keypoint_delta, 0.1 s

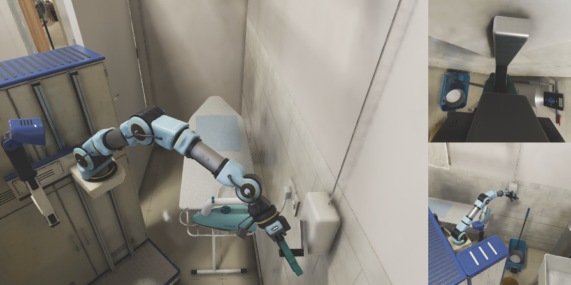R 212 705 395, 49 65 -59, 2 -68 -73, 20. Camera 1846, 0 59 81, 100 1 0

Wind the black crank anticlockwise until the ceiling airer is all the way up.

R503447478500487488500514516
